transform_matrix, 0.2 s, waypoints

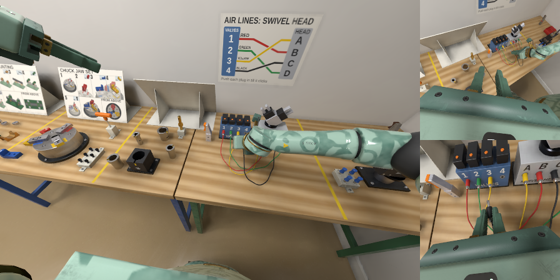R 560 -66 995, 65 13 -75, 18 -98 -1, 13. L 429 325 1332, 58 -49 -65, -65 -76 -1, 26. Base. Camera 127 12 1436, 70 10 -71, 14 -99 0
right matrix: 0.734 0.180 0.655 0.560 0.128 -0.984 0.127 -0.066 0.667 -0.009 -0.745 0.995; gripper: 0.013
left matrix: 0.491 -0.651 0.579 0.429 -0.431 -0.759 -0.488 0.325 0.757 -0.010 -0.653 1.332; gripper: 0.026
base: 0.000 0.000 0.000

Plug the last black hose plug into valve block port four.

right matrix: 0.750 0.039 0.660 0.580 0.029 -0.999 0.027 -0.079 0.660 -0.001 -0.751 0.989; gripper: 0.000
